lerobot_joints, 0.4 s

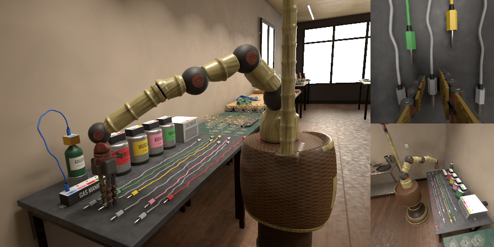R joints -42 42 55 22 0 60 -47, 594 504 782, 0 1 -100, -100 3 0, 28. Torso joints 206. Base. Camera -141 1105 1265, 50 -84 -21, -87 -50 -6
{"j1.pos": -41.8, "j2.pos": 42.4, "j3.pos": 55.3, "j4.pos": 21.7, "j5.pos": 0.1, "j6.pos": 59.9, "j7.pos": -46.8, "grip.pos": 21, "t1.pos": 206.0, "forward.pos": 0.0, "left.pos": 0.0, "turn_left.pos": 0.0}

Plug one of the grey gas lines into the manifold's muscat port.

{"j1.pos": -41.8, "j2.pos": 42.5, "j3.pos": 57.2, "j4.pos": 18.7, "j5.pos": 0.1, "j6.pos": 60.9, "j7.pos": -46.8, "grip.pos": 0, "t1.pos": 206.0, "forward.pos": 0.0, "left.pos": 0.0, "turn_left.pos": 0.0}
